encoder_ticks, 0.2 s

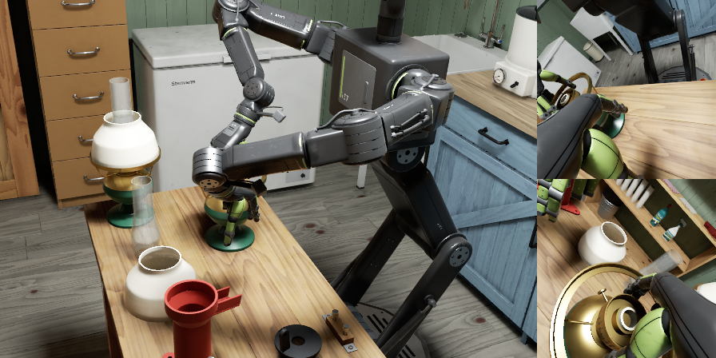R joints 112 26 -127 125 -133 54 -80, 419 -47 198, -2 1 -100, 95 32 -1, 84, tips 15 -3 124, 24 96 126, 7 97 125, -10 41 66, -21 39 59. L joints 96 34 -114 67 -42 88 65, 481 198 198, 0 0 -100, 76 65 -1, 96, tips 15 12 123, 24 -104 125, 7 -106 126, -10 -40 66, -21 -39 60. Torso joints 458. Base. Camera 879 1259 939, -35 -81 -48, -92 38 4
3320,2344,604,3476,539,2667,1137,84,15,-3,124,24,96,126,7,97,125,-10,41,66,-21,39,59,3136,2431,755,2807,1567,3044,2786,96,15,12,123,24,-104,125,7,-106,126,-10,-40,66,-21,-39,60,458,0,0,2048

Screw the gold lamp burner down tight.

3334,2405,576,3443,575,2462,851,84,15,-3,124,24,96,126,7,97,125,-10,41,65,-21,39,59,3137,2431,755,2807,1568,3046,2787,96,15,12,124,24,-106,125,7,-106,126,-10,-40,66,-21,-39,60,457,0,0,2048
